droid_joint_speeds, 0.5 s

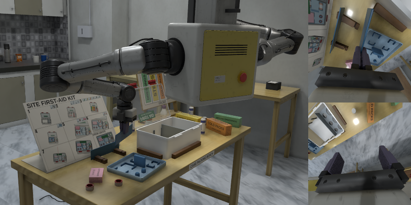R joints 143 83 -122 130 108 -102 48, 333 -389 438, 0 0 -100, 0 -100 0, 94. L joints 73 48 -107 132 61 -76 36, 333 182 133, 0 0 -100, -80 -60 0, 2. Torso joints 408. Base. Camera -869 836 588, 81 -54 -23, -55 -83 3

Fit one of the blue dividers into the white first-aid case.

[0.00, 0.00, 0.00, 0.00, 0.00, 0.00, 0.00, 0.00, -0.01, -0.33, 0.24, 0.09, 0.16, -0.30, 1.00, 1.00, 0.000, 0.000, 0.000, 0.000]
